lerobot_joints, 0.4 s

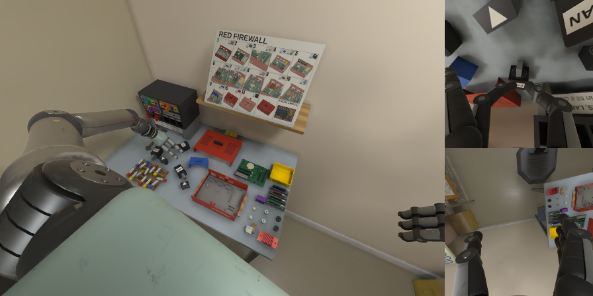R joints 152 53 -126 131 -81 37 70, 383 -270 1329, 0 0 -100, 0 100 0, 126, tips 0 -75 145, 23 74 147, 0 74 147, -23 74 147. L joints 29 78 -61 63 -33 23 -31, 479 636 935, 45 -22 -87, 37 93 -5, 12, tips 0 19 144, 23 -101 131, 0 -11 144, -23 -99 133. Torso joints 931. Base. Camera 118 45 1653, 53 36 -76, 56 -83 0
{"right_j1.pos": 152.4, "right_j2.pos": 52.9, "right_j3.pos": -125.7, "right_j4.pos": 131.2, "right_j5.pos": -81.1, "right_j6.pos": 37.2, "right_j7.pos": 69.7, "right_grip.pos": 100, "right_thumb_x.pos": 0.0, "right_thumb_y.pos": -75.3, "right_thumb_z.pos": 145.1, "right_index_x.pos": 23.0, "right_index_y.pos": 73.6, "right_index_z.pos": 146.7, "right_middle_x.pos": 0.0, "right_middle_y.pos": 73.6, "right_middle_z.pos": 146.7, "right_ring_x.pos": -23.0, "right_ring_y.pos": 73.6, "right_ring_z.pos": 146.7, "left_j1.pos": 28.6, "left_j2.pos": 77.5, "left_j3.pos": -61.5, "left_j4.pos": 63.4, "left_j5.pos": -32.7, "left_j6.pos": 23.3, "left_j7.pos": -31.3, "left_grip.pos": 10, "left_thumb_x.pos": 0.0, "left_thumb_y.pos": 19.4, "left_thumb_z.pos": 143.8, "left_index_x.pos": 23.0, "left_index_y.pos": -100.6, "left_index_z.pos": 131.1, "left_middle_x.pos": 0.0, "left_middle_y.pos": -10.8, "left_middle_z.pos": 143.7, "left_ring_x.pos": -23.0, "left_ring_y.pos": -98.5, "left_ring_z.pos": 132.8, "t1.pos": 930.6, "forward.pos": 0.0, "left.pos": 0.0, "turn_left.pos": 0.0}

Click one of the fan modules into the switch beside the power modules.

{"right_j1.pos": 152.4, "right_j2.pos": 52.9, "right_j3.pos": -125.7, "right_j4.pos": 131.3, "right_j5.pos": -81.1, "right_j6.pos": 37.2, "right_j7.pos": 69.7, "right_grip.pos": 100, "right_thumb_x.pos": 0.0, "right_thumb_y.pos": -75.3, "right_thumb_z.pos": 145.1, "right_index_x.pos": 23.0, "right_index_y.pos": 73.6, "right_index_z.pos": 146.8, "right_middle_x.pos": 0.0, "right_middle_y.pos": 73.6, "right_middle_z.pos": 146.8, "right_ring_x.pos": -23.0, "right_ring_y.pos": 73.6, "right_ring_z.pos": 146.8, "left_j1.pos": 29.7, "left_j2.pos": 76.5, "left_j3.pos": -61.2, "left_j4.pos": 63.3, "left_j5.pos": -33.7, "left_j6.pos": 21.8, "left_j7.pos": -30.7, "left_grip.pos": 20, "left_thumb_x.pos": 0.0, "left_thumb_y.pos": 22.1, "left_thumb_z.pos": 144.6, "left_index_x.pos": 23.0, "left_index_y.pos": -103.1, "left_index_z.pos": 128.7, "left_middle_x.pos": 0.0, "left_middle_y.pos": -20.4, "left_middle_z.pos": 145.9, "left_ring_x.pos": -23.0, "left_ring_y.pos": -102.2, "left_ring_z.pos": 129.2, "t1.pos": 930.6, "forward.pos": 0.0, "left.pos": 0.1, "turn_left.pos": 0.0}
